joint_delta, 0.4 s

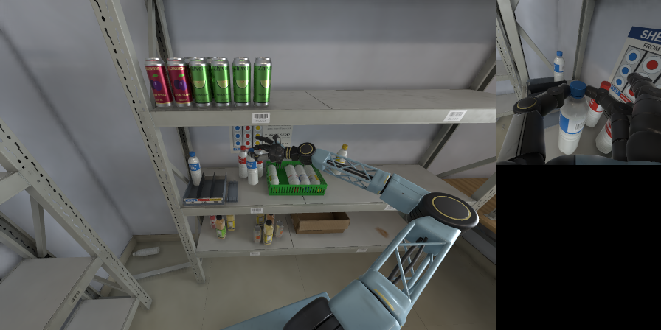R joints 79 78 95 109 -18 22 24, 791 -62 1199, 64 75 -18, 77 -63 10, 22, tips 0 -25 175, 30 95 176, 0 20 177, -30 105 172. Torso joints 481. Base. Head -15 34. Camera 26 179 1651, 80 -22 -56, -27 -96 0

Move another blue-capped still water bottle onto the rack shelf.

R497522478537473455501485t500531486i500500500m500459477r500503498 B500500500
